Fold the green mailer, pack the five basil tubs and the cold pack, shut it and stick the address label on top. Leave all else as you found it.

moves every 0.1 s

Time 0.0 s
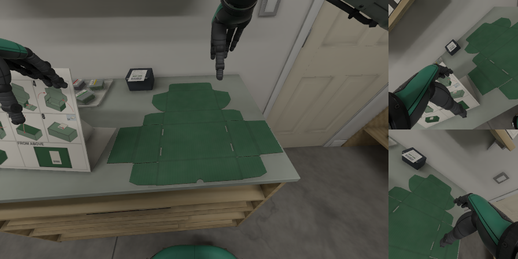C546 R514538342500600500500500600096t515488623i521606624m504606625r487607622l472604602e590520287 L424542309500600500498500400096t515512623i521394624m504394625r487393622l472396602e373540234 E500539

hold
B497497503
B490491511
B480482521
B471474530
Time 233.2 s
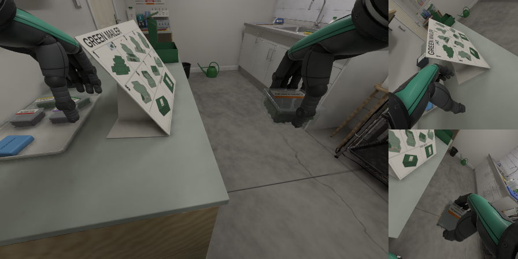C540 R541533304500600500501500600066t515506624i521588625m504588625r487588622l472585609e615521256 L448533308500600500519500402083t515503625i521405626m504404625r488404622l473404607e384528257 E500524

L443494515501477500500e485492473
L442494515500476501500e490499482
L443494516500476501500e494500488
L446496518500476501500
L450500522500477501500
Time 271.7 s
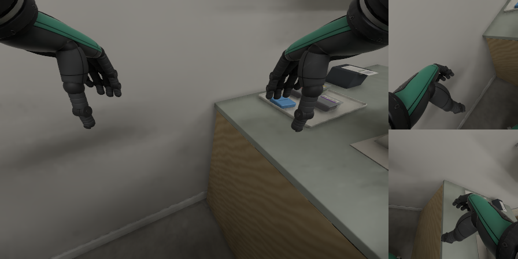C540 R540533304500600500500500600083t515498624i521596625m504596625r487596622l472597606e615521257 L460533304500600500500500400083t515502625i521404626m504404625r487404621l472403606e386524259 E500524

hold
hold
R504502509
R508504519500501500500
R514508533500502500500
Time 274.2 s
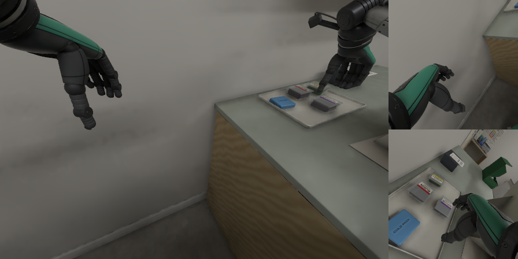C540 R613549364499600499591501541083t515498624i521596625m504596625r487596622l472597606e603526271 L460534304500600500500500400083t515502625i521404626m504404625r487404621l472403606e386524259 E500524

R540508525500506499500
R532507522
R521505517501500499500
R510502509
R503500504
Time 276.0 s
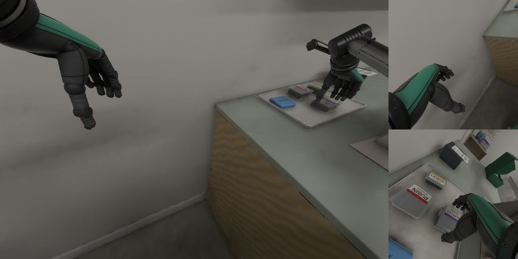C540 R624567373500600500592500539083t515498624i521596625m504596625r487596622l472597606e594531278 L460534304500600500500500400083t515502625i521404626m504404625r487404621l472403606e386524258 E500524

R500517499
R500510500
hold
R500501500
hold
Rt500505500i500494500m500495500r500495500l501486503
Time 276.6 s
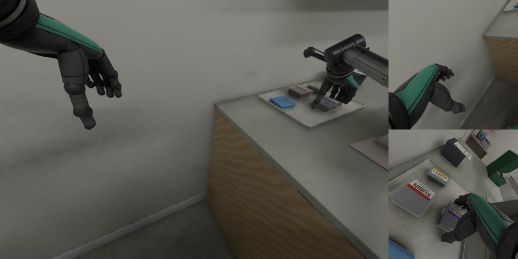C540 R624571373500600500592500539083t515498624i521596625m504596625r487596622l472597606e595533278 L460534304500600500500500400083t515502625i521404626m504404625r487404621l472403606e386524259 E500524

Rt500511500i500488500m500489500r500489500
Rt500512500i500488500m500488500r500488500l500488502
Rt500511500i500488500m500488500r500488500l500494501
Rt500502500i500499500m500502500r500496500l500501500
Rt499509500i500498500m500502499r501500500
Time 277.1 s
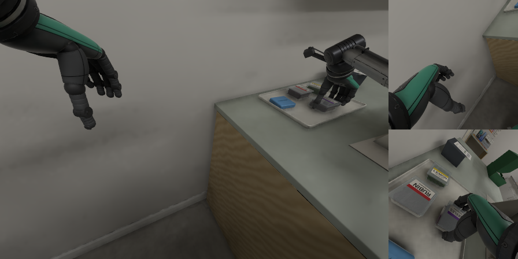C540 R624571373500600500592500539067t516502624i521585625m504585626r487583622l472582609e595533278 L460534304500600500500500400083t515502625i521404626m504404625r487404621l472403606e386524259 E500524

Rt499516500i500497500m500502499r501500500
Ri500494500m500498500l500501500
Rt500515500i500492500m500496500r500499500l500497501
Ri500491500m500495500l500497501
Rl500498500
Rm500496500l501500500
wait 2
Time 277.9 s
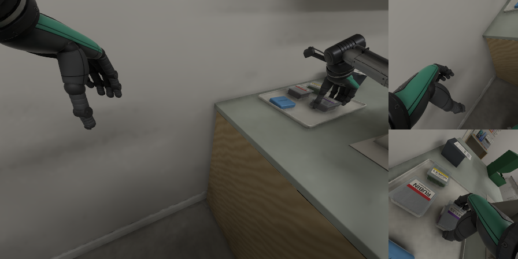C540 R624571373500600500592500539066t515505625i521587625m504587625r488586622l472584609e595533278 L460534304500600500500500400083t515502625i521404626m504404625r487404621l472403606e386524259 E500524

R500494499e502494499
R500487499
R500476500
R498468499
R493464494
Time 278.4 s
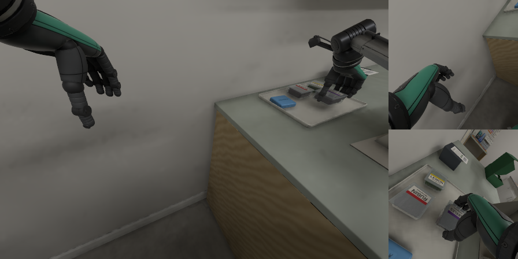C540 R624562372500600500592500539066t515505625i521587625m504587625r488586622l472584609e594528278 L460533304500600500500500400083t515502625i521404626m504404625r487404621l472403606e386523258 E500524

R484465489
R473471481500499500500
R464478475500497500500
R459486476500491500500e523499481
R457492481499485501500
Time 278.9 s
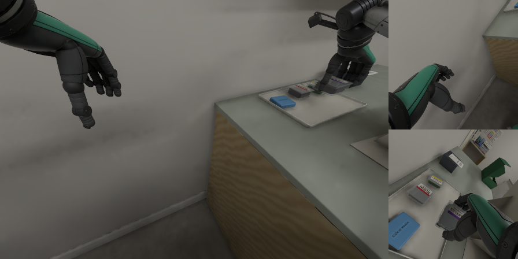C540 R610549363501600501589499545066t515505625i521587625m504587625r488586622l472584609e604526271 L460533304500600500500500400083t515502625i521404626m504404625r487404621l472403606e386524259 E500524

R457496488499480501500
R457498494499476501500
R458498497499474501500
R458498497499474501500
R459498497499474501500e502500498
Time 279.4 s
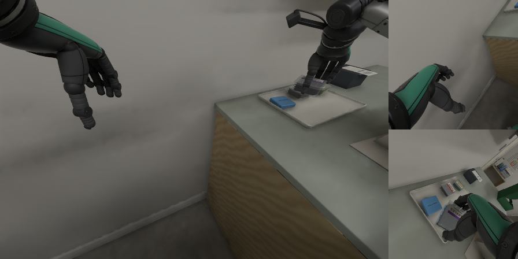C540 R587547359501600500563500577066t515505625i521587625m504587625r488586622l472584609e608528267 L460534304500600500500500400083t515502625i521404626m504404625r487404621l472403606e386524258 E500524

R459498497500474501500e502499498
R459498497500474501500
R459498496500474501500
R461496489500477501500
R465494480500481501500
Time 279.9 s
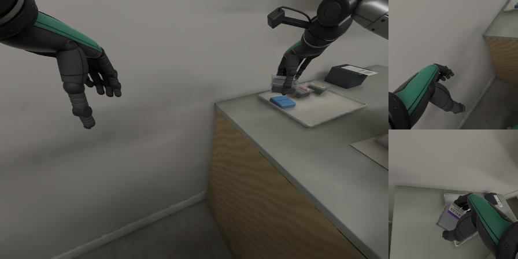C540 R566546356500600500522500598066t515505625i521587625m504587625r488586622l472584609e608528267 L460534304500600500500500400083t515502625i521404626m504404625r487404621l472403606e386524258 E500524

R470491466500486500500
R473488455500491500500e512496486
R476487447500495501500e513495484
R477486444499497501500e511493485
R477486442499497501500
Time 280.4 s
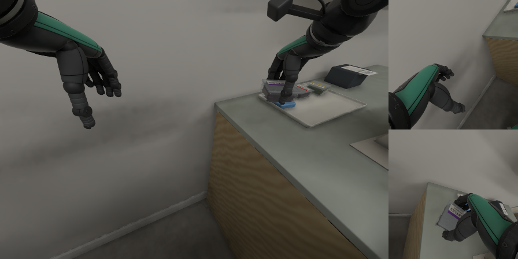C540 R552541333500600501506499600066t515505625i521587625m504587625r488586622l472584609e614527260 L460534304500600500500500400083t515502625i521404626m504404625r487404621l472403606e386524259 E500524

R478485442499497500500
R479487445499497500500
R480487450
R485490461499499500500
R490493473499499500500
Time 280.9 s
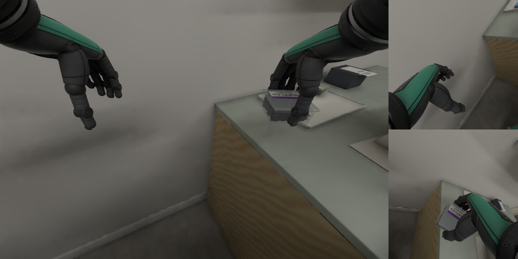C540 R542535307501600501501499600066t515505625i521587625m504587625r488586622l472584609e615524257 L460534304500600500500500400083t515502625i521404626m504404625r487404621l472403606e386524259 E500524

R495496487
R498499496
hold
R500500500499500500500
hold
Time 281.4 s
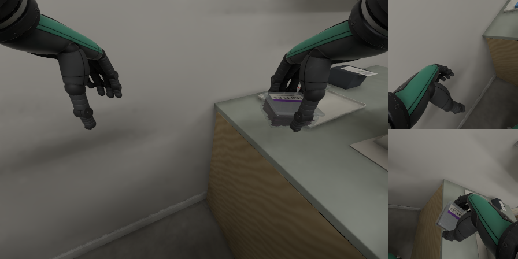C540 R540534303500600500501500600066t515505625i521587625m504587625r488586622l472584609e615523257 L460534304500600500500500400083t515502625i521404626m504404625r487404621l472403606e386524259 E500524

B500500495
B500500486
B501500476
B501501466
B501501456
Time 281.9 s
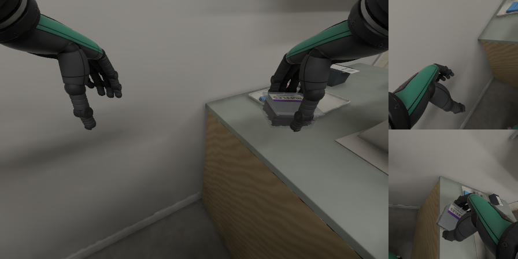C540 R540534303501600500500500600066t515505625i521587625m504587625r488586622l472584609e615523258 L460534304500600500500500400083t515502625i521404626m504404625r487404621l472403606e386524259 E500524

B500501447
B501500440
B501501433
B501501427
B501501422
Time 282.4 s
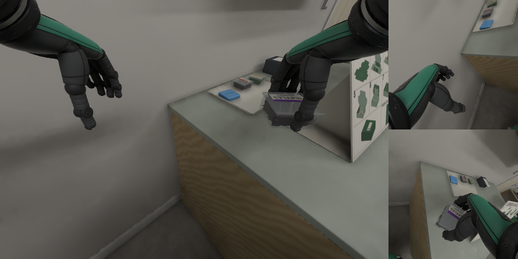C540 R540534303500600500501500600066t515505625i521587625m504587625r488586622l472584609e615523257 L460534304500600500500500400083t515502625i521404626m504404625r487404621l472403606e386524258 E500524

B502500419
B501501417
B501501416
R500499499 B501501417
B502501420
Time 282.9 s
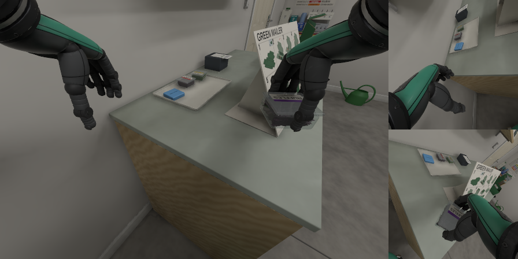C540 R540534303500600500501500600066t515505625i521587625m504587625r488586622l472584609e615523258 L460534304500600500500500400083t515502625i521404626m504404625r487404621l472403606e386524259 E500524

B501501423
B501501428
B501501434
B501501441
B501500448
